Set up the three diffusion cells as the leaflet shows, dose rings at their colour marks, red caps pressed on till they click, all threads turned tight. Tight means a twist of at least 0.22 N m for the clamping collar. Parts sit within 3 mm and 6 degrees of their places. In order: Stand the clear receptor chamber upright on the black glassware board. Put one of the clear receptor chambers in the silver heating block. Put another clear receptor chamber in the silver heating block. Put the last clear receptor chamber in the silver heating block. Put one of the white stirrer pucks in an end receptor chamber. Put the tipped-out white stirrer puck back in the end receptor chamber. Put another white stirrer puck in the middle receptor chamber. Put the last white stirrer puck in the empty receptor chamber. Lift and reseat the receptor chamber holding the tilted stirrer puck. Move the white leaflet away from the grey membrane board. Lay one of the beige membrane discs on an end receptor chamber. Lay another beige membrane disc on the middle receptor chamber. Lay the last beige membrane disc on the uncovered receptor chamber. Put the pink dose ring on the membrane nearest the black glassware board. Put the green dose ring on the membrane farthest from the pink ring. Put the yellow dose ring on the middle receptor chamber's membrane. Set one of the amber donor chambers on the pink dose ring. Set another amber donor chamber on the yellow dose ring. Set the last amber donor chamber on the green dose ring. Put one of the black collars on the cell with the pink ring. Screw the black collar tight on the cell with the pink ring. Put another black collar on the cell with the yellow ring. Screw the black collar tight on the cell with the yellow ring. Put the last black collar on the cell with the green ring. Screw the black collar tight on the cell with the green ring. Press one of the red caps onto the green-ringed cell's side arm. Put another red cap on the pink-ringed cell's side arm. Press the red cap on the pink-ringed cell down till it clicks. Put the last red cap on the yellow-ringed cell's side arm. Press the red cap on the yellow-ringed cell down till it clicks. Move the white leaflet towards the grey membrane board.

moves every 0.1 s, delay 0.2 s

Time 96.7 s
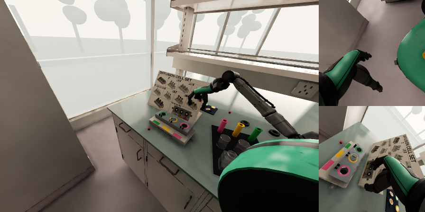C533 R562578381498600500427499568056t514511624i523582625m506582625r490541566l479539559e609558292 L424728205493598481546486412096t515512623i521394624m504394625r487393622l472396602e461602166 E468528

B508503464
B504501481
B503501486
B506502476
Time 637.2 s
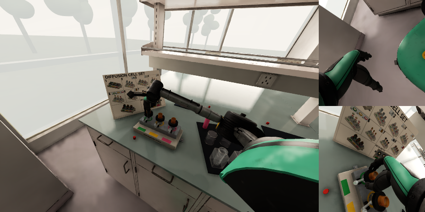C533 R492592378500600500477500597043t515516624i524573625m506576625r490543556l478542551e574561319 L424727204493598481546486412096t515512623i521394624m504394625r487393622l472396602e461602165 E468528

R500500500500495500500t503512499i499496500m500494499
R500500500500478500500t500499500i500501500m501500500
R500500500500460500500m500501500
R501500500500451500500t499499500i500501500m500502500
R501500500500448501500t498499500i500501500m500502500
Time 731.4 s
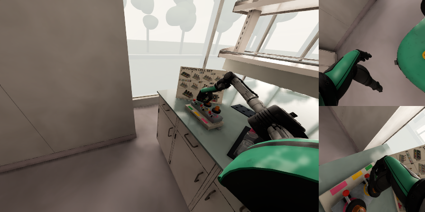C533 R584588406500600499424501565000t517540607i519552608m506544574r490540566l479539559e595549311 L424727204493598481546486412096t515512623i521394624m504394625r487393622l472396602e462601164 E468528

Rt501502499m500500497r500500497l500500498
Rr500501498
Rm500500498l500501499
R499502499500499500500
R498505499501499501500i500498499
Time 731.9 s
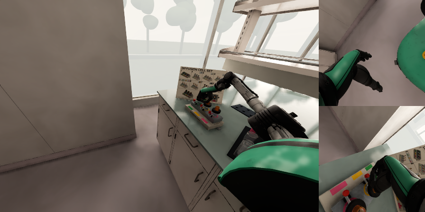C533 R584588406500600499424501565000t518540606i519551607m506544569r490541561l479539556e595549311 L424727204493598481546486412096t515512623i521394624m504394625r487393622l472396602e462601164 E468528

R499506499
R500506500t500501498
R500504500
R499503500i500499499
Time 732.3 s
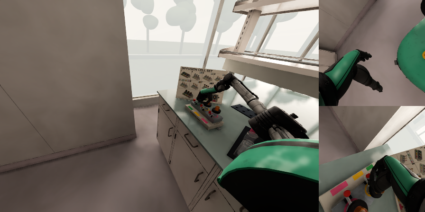C533 R584591406500600500424500565000t518539606i519551607m506544568r490541561l479540555e595550311 L424727204493598481546486412096t515512623i521394624m504394625r487393622l472396602e462601164 E468528

R500501500t500502499
hold
hold
hold
R499501500
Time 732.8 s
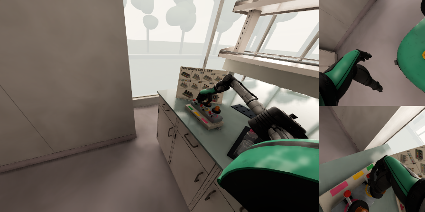C533 R583591406500600500424500565000t517539606i519551607m506544568r490541561l479540555e595551311 L424727204493598481546486412096t515512623i521394624m504394625r487393622l472396602e462601164 E468528

R499504499
R499506499
R500505500
R499505500
R499505500500500499500t501503499i501498499
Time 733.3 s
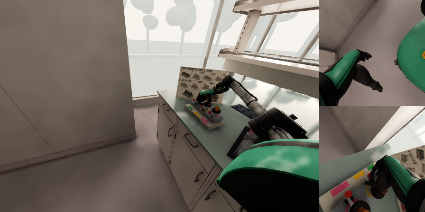C533 R583593406499600500424500565000t517539606i519551607m506544568r490541561l479540555e595551310 L424727204493598481546486412096t515512623i521394624m504394625r487393622l472396602e462601164 E468528

R499505500t501504499i501497499m500500498r500500498l500500499
R500506499i501496499m500500497l500501498
R500507499r499501498
Rr499501498l500501498
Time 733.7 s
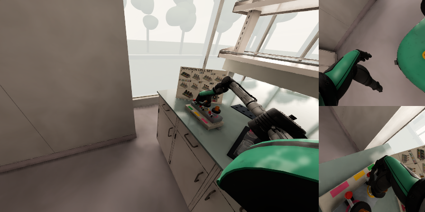C533 R583594406500600501424500565000t517540605i520551607m506544567r490541559l478540554e596552310 L424727204493598481546486412096t515512623i521394624m504394625r487393622l472396602e462601164 E468528

Rm500501499
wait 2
R500501501500500500500
hold
R500501501
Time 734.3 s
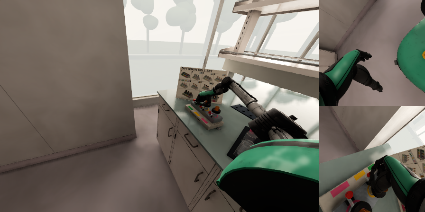C533 R583594406500600501424499565000t517540605i520550607m506545565r490542558l478541552e596552310 L424727205493598481546486412096t515512623i521394624m504394625r487393622l472396602e462601164 E468528

hold
R500500500
hold
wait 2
Ri500498498
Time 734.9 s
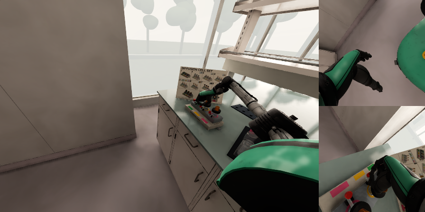C533 R583594406500600501424499565000t517540606i520550607m506545565r490542558l478541552e596552310 L424727204493598481546486412096t515512623i521394624m504394625r487393622l472396602e462601164 E468528

Rt501502499i500499499
Rt500496500i499505500m500499504r500499503l500500501
Rt500490502i499513501m500498508r500498507l501498505
Rt500489500i499515501m500499508r500500505l501497505
Rt500490501i498510500m500500505r500500504l501498505
Rt500494500i498504500
Rt500499500i499500500r500500502
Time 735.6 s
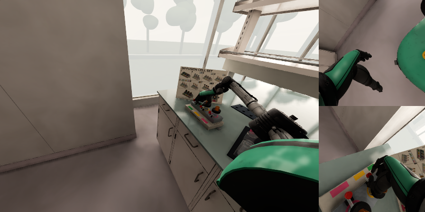C533 R583594406500600501424500565009t517530606i519564608m506543573r490541563l479539557e596552310 L424727204493598481546486412096t515512623i521394624m504394625r487393622l472396602e462601164 E468528

Rt500501500r500500501
R500498500
R499494500499500500500
R499489499
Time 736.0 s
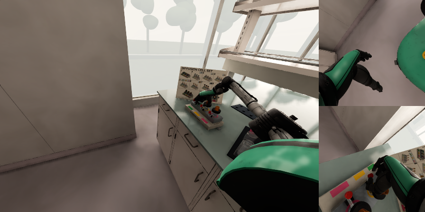C533 R583594406500600501424499565012t518528606i518565608m506543574r490541566l479539559e596552310 L424727204493598481546486412096t515512623i521394624m504394625r487393622l472396602e462601164 E468528

R500484500
R496479498500501499500
R488475495498503498500
R476472491497505496500
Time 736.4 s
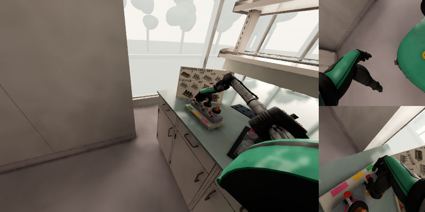C533 R582588405500600500424500565012t518528606i518565608m506543574r490541566l479539559e596550310 L424727204493598481546486412096t515512623i521394624m504394625r487393622l472396602e462601164 E468528

R464469488497506496500
R456466486496506496500
R455462488496506496500
R458458493496505496500
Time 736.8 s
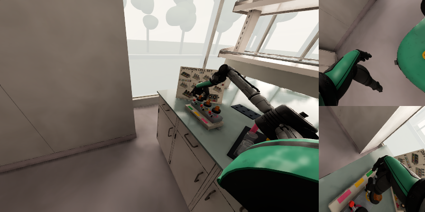C533 R572577402505600496429507570012t518528606i518565608m506543574r490541566l479539559e598548309 L424727204493598481546486412096t515512623i521394624m504394625r487393622l472396602e462601164 E468528

R465453499497505497500
R472448503496506497500
R478445507496506496500
R483449508496506496500
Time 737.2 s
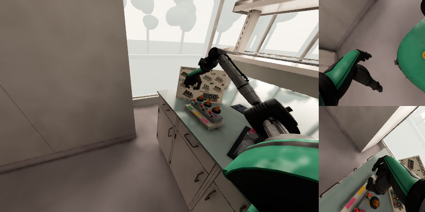C533 R555557400510599489437515576012t518528606i518565608m506543574r490541566l479539559e587544317 L424727204493598481546486412096t515512623i521394624m504394625r487393622l472396602e462601164 E468528

R488459506497505496500
R493474503498504497500
R497489501
R500498501
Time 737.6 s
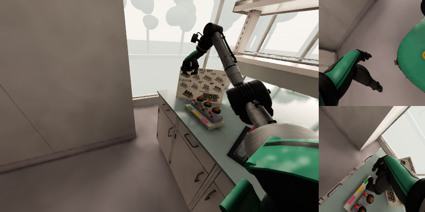C533 R550540402513598484443521579012t518528606i518565608m506543574r490541566l479539559e575534324 L424727204493598481546486412096t515512623i521394624m504394625r487393622l472396602e462601164 E468528

hold
hold
Rt500500501i499501502m500500501
Rt500494508i499509510m499501509
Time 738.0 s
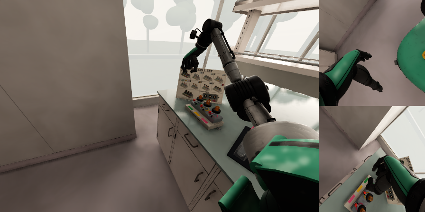C533 R549539402514598483444522580012t518528606i518565608m506543574r490541566l479539559e572532324 L424727204493598481546486412096t515512623i521394624m504394625r487393622l472396602e462601164 E468528

Rt500480517i500523517m498514535
Rt500468516i504533513m498537547
Rt499472508i505525505m499557537
Rt497481499i506511500m502542515
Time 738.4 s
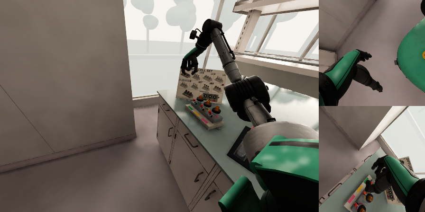C533 R549539402514598483444522580038t518514621i517584624m505549600r490541566l479539559e572532324 L424727204493598481546486412096t515512623i521394624m504394625r487393622l472396602e462601164 E468528

Rt498491498i504505499m502526501
Rm502511499
hold
B502499499
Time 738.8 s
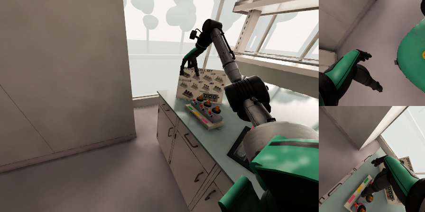C533 R549539402514598483444522580096t515488623i524604625m506604626r490541566l479539559e572532324 L424727204493598481546486412096t515512623i521394624m504394625r487393622l472396602e462601164 E468528

B508497497
B518495494
B527492491
B534490489
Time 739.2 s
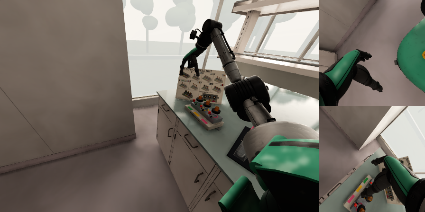C533 R549538402514598484444521580096t515488623i524604625m507606626r490541566l479539559e572532325 L424727205493598481546486412096t515512623i521394624m504394625r487393622l472396602e462601164 E468528

B538488488
R500500501499500500500 B541487486
R500499499 B541487486
B539488487
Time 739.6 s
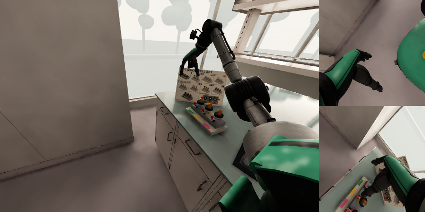C533 R549539402514598483444522580096t515488623i524604625m507606626r490541566l479539559e572532324 L424727204493598481546486412096t515512623i521394624m504394625r487393622l472396602e462601164 E468528

B534489489
B528491491
B519494493
B510498496
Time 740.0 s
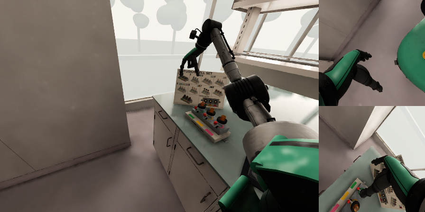C533 R549539402514597482444522580096t515488623i524604625m507606626r490541566l479539559e572531324 L424727204493598480546486412096t515512623i521394624m504394625r487393622l472396602e462601163 E468528

R501497496 B506499497
B511498495
B519496490
B528495485
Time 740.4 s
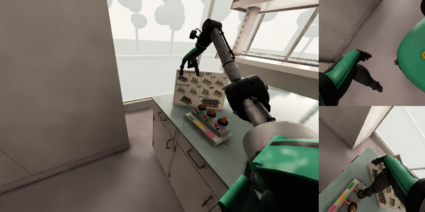C533 R549538402514598483444522580096t515488623i524604625m507606626r490541566l479539559e571532326 L424727205493598481546486412096t515512623i521394624m504394625r487393622l472396602e462601165 E468528

B534494481
B539493479
B541492478
B541492478
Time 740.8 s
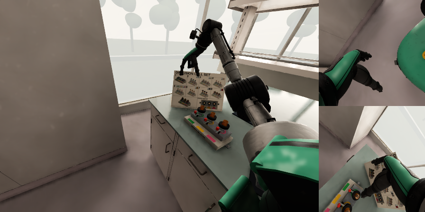C533 R549539402514598483444522580096t515488623i524604625m507606626r490541566l479539559e572531324 L424727204493598481546486412096t515512623i521394624m504394625r487393622l472396602e462601163 E468528

B539493479
B535494481
B529495484
B521496488
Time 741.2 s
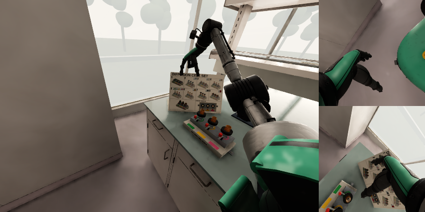C533 R549539402514597482444522580096t515488623i524604625m507606626r490541566l479539559e572531324 L424727204493598480546486412096t515512623i521394624m504394625r487393622l472396602e462601163 E468528

B512498493
B506499496
B508500495
B516500489
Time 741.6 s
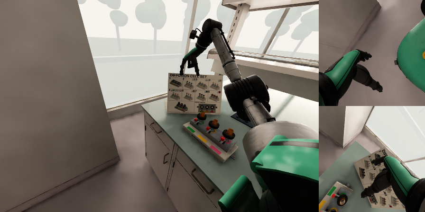C533 R549539402514597482444522580096t515488623i524604625m507606626r490541566l479539559e572531324 L424727204493598480546486412096t515512623i521394624m504394625r487393622l472396602e462601163 E468528

B525500482
B532500477
B538500474
B541500471
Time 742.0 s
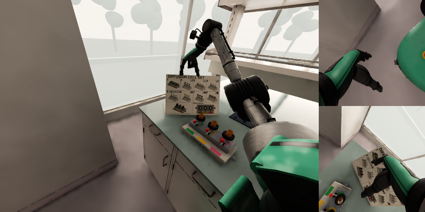C533 R549539402514598483444522580096t515488623i524604625m507606626r490541566l479539559e572532325 L424727204493598481546486412096t515512623i521394624m504394625r487393622l472396602e462601164 E468528

B542500469
B541500470
B538499472
B534499476
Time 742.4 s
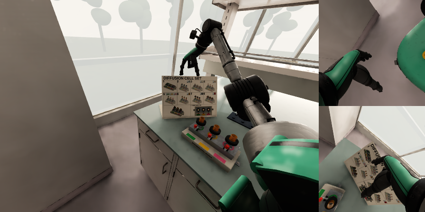C533 R549539402514598483444522580096t515488623i524604625m507606626r490541566l479539559e572531323 L424727204493598481546486412096t515512623i521394624m504394625r487393622l472396602e464601162 E468528

B527500481
B519501487
B509500493
B506501495
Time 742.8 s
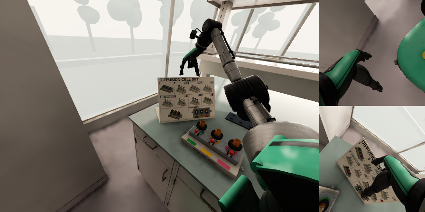C533 R549539402514597482444522580096t515488623i524604625m507606626r490541566l479539559e572531323 L424727203493598480546486412096t515512623i521394624m504394625r487393622l472396602e463601162 E468528

B510502491
B519505482
B527506475
B534508469
